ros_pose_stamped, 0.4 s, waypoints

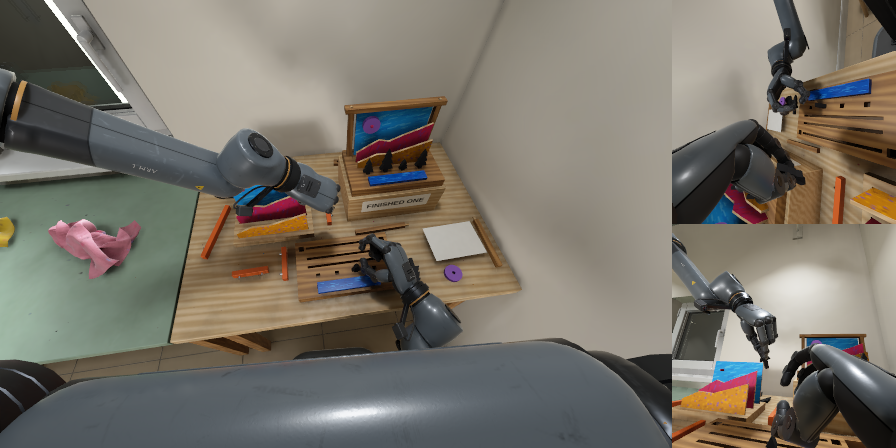R 374 -85 101, 55 70 -46, 70 -9 70, 9, tips 17 29 108, 26 64 109, 6 43 75, -13 40 67. L 475 -2 180, 53 -15 -83, 44 89 12, 0, tips 17 -37 123, 24 -55 125, 6 -45 63, -14 -42 56. Base. Head -4 57. Camera 119 -5 638, 54 -4 -84, -8 -100 0
right_pose: {position: {x: 0.3736, y: -0.0849, z: 0.1013}, orientation: {x: 0.525, y: 0.674, z: 0.520, w: 0.004}}
right_gripper: {position: 0.0086}
right_thumb: {thumb_x: 0.0171, thumb_y: 0.0286, thumb_z: 0.1078}
right_index: {index_x: 0.0255, index_y: 0.0639, index_z: 0.1088}
right_middle: {middle_x: 0.0056, middle_y: 0.0434, middle_z: 0.0750}
right_ring: {ring_x: -0.0131, ring_y: 0.0403, ring_z: 0.0668}
left_pose: {position: {x: 0.4748, y: -0.0021, z: 0.1797}, orientation: {x: 0.234, y: 0.929, z: -0.007, w: 0.287}}
left_gripper: {position: 0.0000}
left_thumb: {thumb_x: 0.0175, thumb_y: -0.0366, thumb_z: 0.1234}
left_index: {index_x: 0.0242, index_y: -0.0555, index_z: 0.1248}
left_middle: {middle_x: 0.0056, middle_y: -0.0448, middle_z: 0.0634}
left_ring: {ring_x: -0.0135, ring_y: -0.0425, ring_z: 0.0563}
base: {forward: 0.0000, left: 0.0000, turn_left: 0.000}
head: {pan: -0.076, tilt: 1.003}

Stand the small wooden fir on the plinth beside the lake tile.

right_pose: {position: {x: 0.3734, y: -0.0853, z: 0.1015}, orientation: {x: 0.525, y: 0.674, z: 0.520, w: 0.004}}
right_gripper: {position: 0.0089}
right_thumb: {thumb_x: 0.0172, thumb_y: 0.0280, thumb_z: 0.1078}
right_index: {index_x: 0.0259, index_y: 0.0643, index_z: 0.1088}
right_middle: {middle_x: 0.0056, middle_y: 0.0435, middle_z: 0.0743}
right_ring: {ring_x: -0.0132, ring_y: 0.0403, ring_z: 0.0666}
left_pose: {position: {x: 0.4166, y: 0.0048, z: 0.1369}, orientation: {x: 0.355, y: 0.910, z: 0.038, w: 0.209}}
left_thumb: {thumb_x: 0.0225, thumb_y: -0.0586, thumb_z: 0.1154}
left_index: {index_x: 0.0222, index_y: -0.0334, index_z: 0.1138}
left_middle: {middle_x: 0.0056, middle_y: -0.0449, middle_z: 0.0633}
left_ring: {ring_x: -0.0134, ring_y: -0.0425, ring_z: 0.0562}
